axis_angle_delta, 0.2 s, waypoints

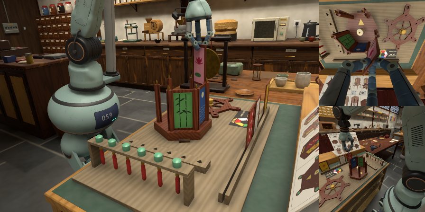R 469 110 1119, 8 -3 -100, 51 86 2, 1, tips 0 -11 146, 6 4 146, -5 4 146. Base. Camera 802 -658 1212, -53 77 -36, 84 54 -6

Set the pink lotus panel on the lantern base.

position: 0.0 0.1 -6.9; rotation: 0.02 -0.09 1.00 0.5; gripper: 0.0; thumb: 0.0 1.1 -0.6; index: -1.2 -0.8 -0.9; middle: 1.2 -0.8 -0.8
base: 0.0 0.0 0.0
